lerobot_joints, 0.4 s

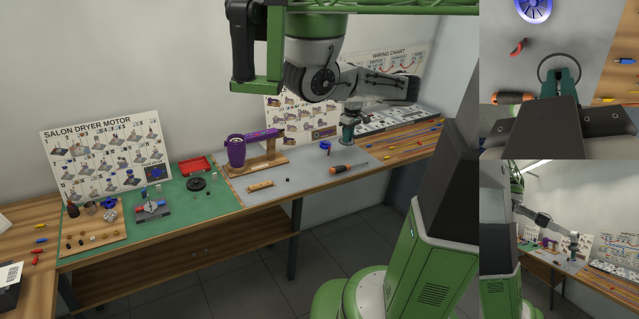R joints 142 75 -111 85 76 -68 -15, 180 -546 81, 0 -1 -100, -60 -80 1, 10. Torso joints 524. Base. Camera 268 768 793, 26 -79 -55, -96 -29 -3
{"j1.pos": 142.2, "j2.pos": 75.2, "j3.pos": -111.3, "j4.pos": 85.3, "j5.pos": 75.5, "j6.pos": -68.1, "j7.pos": -14.6, "grip.pos": 11, "t1.pos": 524.1, "forward.pos": 0.0, "left.pos": 0.0, "turn_left.pos": 0.0}

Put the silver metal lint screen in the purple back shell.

{"j1.pos": 144.8, "j2.pos": 79.6, "j3.pos": -108.9, "j4.pos": 104.3, "j5.pos": 74.8, "j6.pos": -74.5, "j7.pos": 2.3, "grip.pos": 0, "t1.pos": 524.5, "forward.pos": 0.0, "left.pos": 0.0, "turn_left.pos": 0.0}
